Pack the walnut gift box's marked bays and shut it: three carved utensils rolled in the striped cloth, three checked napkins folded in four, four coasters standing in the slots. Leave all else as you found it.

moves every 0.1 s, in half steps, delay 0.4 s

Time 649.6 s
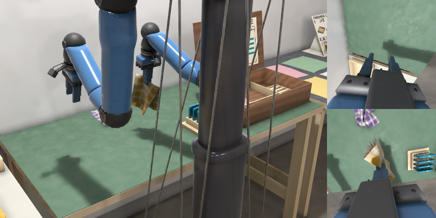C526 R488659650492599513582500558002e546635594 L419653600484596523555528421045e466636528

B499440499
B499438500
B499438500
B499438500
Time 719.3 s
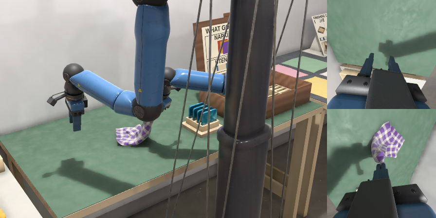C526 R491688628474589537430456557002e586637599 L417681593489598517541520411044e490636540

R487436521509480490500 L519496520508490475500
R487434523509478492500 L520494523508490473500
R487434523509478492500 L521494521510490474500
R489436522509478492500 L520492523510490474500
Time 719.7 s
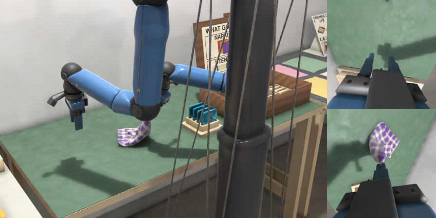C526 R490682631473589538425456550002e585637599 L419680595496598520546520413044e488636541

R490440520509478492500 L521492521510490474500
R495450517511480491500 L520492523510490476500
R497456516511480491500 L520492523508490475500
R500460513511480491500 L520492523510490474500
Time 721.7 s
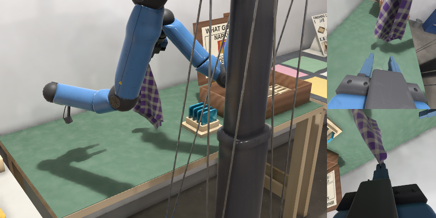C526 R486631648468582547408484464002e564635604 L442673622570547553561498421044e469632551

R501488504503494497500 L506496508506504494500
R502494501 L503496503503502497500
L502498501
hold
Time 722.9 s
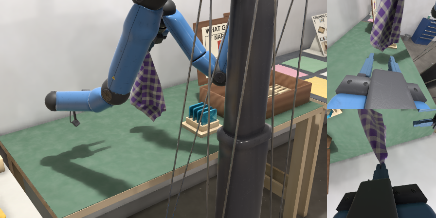C526 R486622651466580549415495448002e559633606 L447671628581525553555501416044e463629556

hold
hold
hold
hold
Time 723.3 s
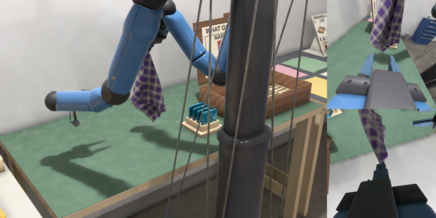C526 R486622651466580549415495448002e558633606 L447671628581525553555500416044e463629556

hold
hold
hold
hold
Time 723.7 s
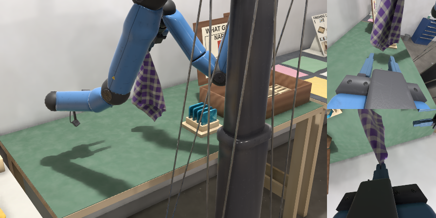C526 R486622651466580549415495448002e558633606 L447671628581525553555500416044e463629556

hold
hold
hold
hold
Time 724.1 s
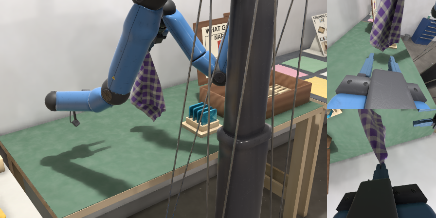C526 R486622651466580549415495448002e558633606 L447671628581525553555500416044e463629556

hold
hold
hold
hold
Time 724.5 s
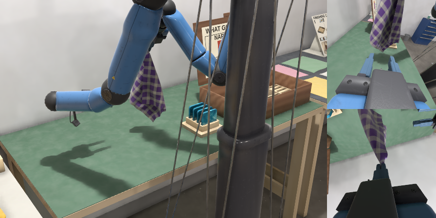C526 R486622651466580549415495448002e558633606 L447671628581525553555500416044e463629556

hold
hold
hold
hold
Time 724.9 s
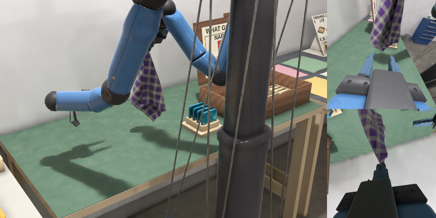C526 R486622651466580549415495448002e558633606 L447671628581525553555500416044e463629556

hold
hold
hold
hold
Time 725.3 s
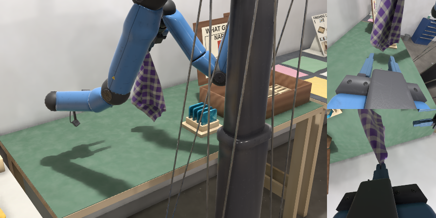C526 R486622651466580549415495448002e558633606 L447671628581525553555500416044e463629556

hold
hold
hold
hold
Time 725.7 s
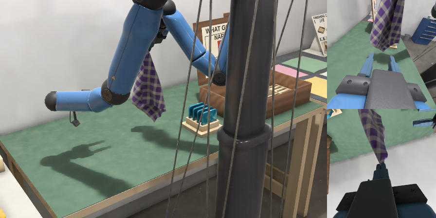C526 R486622651466580549415495448002e558633606 L447671628581525553555500416044e463629556

hold
hold
hold
hold
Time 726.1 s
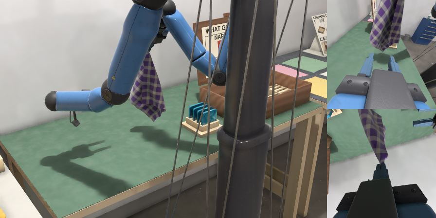C526 R486622651466580549415495448002e558633606 L447671628581525553555500416044e463629556

R500500500499502502500 L503500499
R499500502496506505500 L505500497500498500500
R499500504493512508500 L508500496500494500500
R497498503492520512500 L511498497500492500500
R496498505490524514500 L514500496500490500500
R496500505489526515500 L514498494500490500500
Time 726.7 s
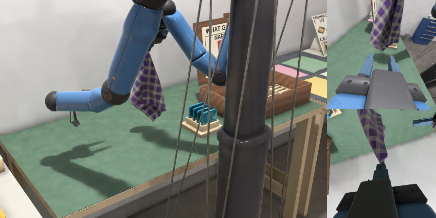C526 R486622651465580549414494450002e559633606 L447671628581525553555500417044e463629556

R496500505488528517500 L516498495500490500500
R496500507486530517500 L516500495500488500497
R496500507486530517500 L516500495501488498500
R496500507486528517500 L514498494501488498500
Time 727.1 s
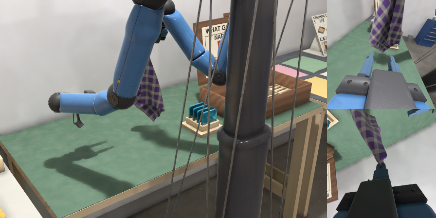C526 R485622652465580548408482464002e558633607 L450671627577526558560500420044e468631553

R496498507488528517500 L514498494502490501500
R496498505488528517500 L516500495502490501500
R496500505486528517500 L517500493500488500500
R496500507486528517500 L515498492500488500500
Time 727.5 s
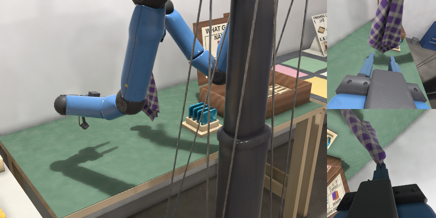C526 R484622653466580548406467488002e557633607 L453671626572525565567500426044e476634548

R496498507486528517500 L514498494501490498500
R496498505488530517500 L516498496501490498500
R496500505489530515500 L516500495500490500500
R496500507487528515500 L514500494500488500497
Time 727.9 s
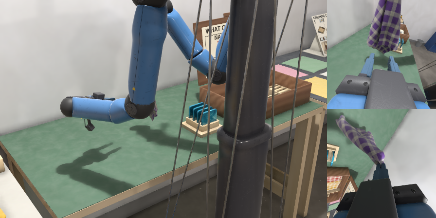C526 R483622655466581548411455512002e556632608 L457671624566525571573501432041e483636543

R496500507486528517500 L514498494500488500497
R496500507488528517500 L517498493502490501500
R496498505488528517500 L517500493502490501500
R496498505486530517500 L514500494500488500500
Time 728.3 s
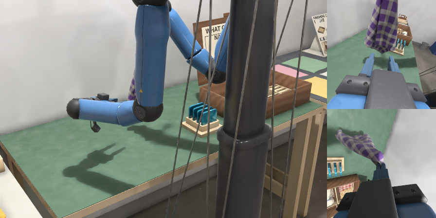C526 R482622656466581548423447535002e555632609 L460670623560525576578500438041e490637539

R496500507487530515500 L514498494501488498500
R496500507489528515500 L514498494501490498500
R496500505488528517500 L514498494500490500500
R496500505486528517500 L515498492500488500500
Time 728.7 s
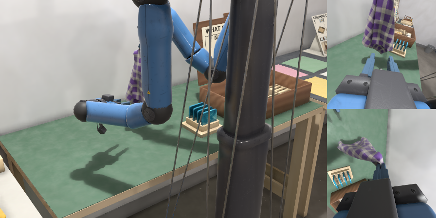C526 R481622658466581548440442556002e554632610 L463670622553525581583501445038e498637535

R496500507486528517500 L517500493500488500500
R496498507487528515500 L516500495502490501497
R496498505490526514500 L513498493502490501497
R496500505492522512500 L510500495500492500497
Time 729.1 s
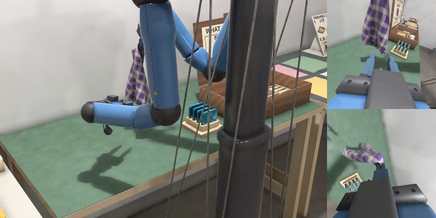C526 R480622659466581548462442572002e553631611 L466670620546525585588500452038e504636530

R497500503493516508500 L509500497500494500500
R497498501496510507500
L503500499
hold
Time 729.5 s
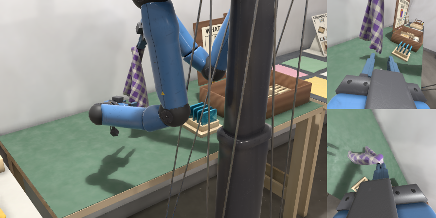C526 R479622661467582547484446583002e551630612 L470670619539524589591501459035e511634526

hold
hold
hold
hold
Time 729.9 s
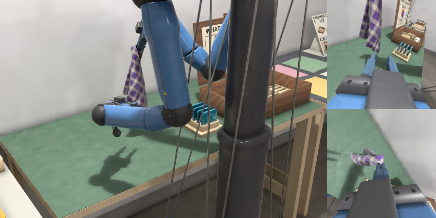C526 R479622661466582547492448585002e551630612 L471670619538524590592501461035e513634524

hold
hold
hold
hold
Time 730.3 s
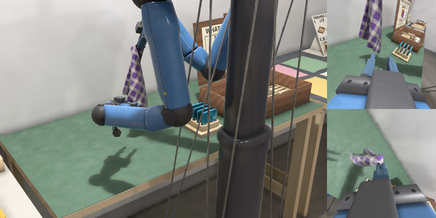C526 R479622661466582547492448585002e551630612 L471670619538524589592501461035e513634524

hold
hold
hold
hold
hold
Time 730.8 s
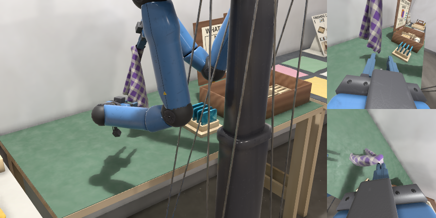C526 R479622661466582547492448585002e551630612 L471670619538524589592501461035e513634524

hold
hold
hold
L501502503
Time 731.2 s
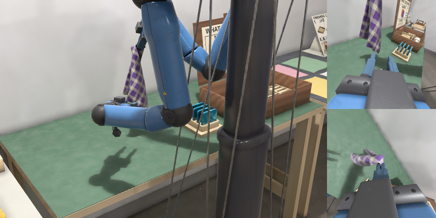C526 R479622661466582547492448585002e551630612 L471670619538524589592501461035e513634524

L500508506501500498503
L499514510501502498500
L500520515502504501505
L500526521502504501500
L499530523503504499504
L499532523503506499500
L499530525503506499500
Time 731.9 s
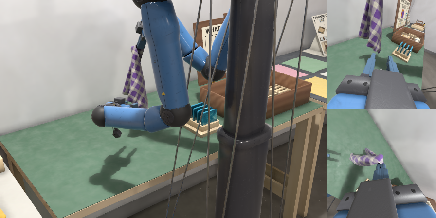C526 R479622661466582547492448585002e551630612 L471672620538523589592500460035e511634525

L502528528
L506526529500502500500
R502500501 L508522530
L509518532
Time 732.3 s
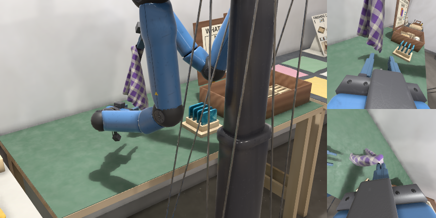C526 R479622661466582547492448585002e551630612 L471678625542521588590500457041e505636528

L510516528
L507512523
L505510516
L503506511
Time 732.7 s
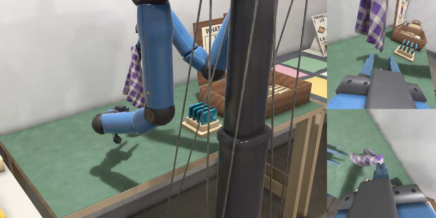C526 R479622661466582547492448585002e551630612 L471684631544520588589500455041e499636532

hold
hold
hold
hold
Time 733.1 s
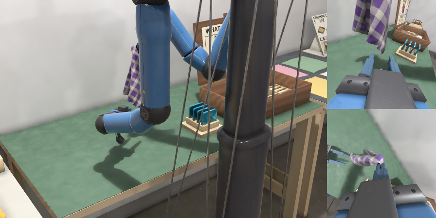C526 R479622661466582547492448585002e551630612 L473687637544520587589500455041e496637535

L503500503
L506502508
L507502517
L512502523
L516502528
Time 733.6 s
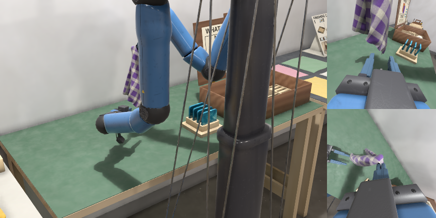C526 R479622661466582547492448585002e551630612 L473687637544521588589500455041e496637535

L517504533
L517504534
L517502533
L516502528
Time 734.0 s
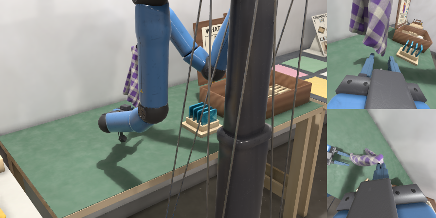C526 R479622661466582547492448585002e551630612 L476688642544521588589500455041e494637536

L513502525
L509502518
L505500510500500500494
L503500505
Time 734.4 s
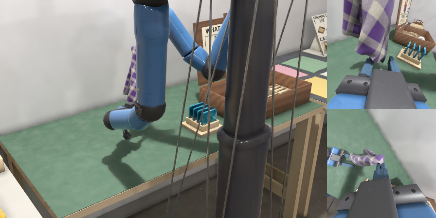C526 R479622661466582547492448585002e551630612 L480689649544521588589500455041e492637540

hold
L502500501
L502500501500500500494
L501500503
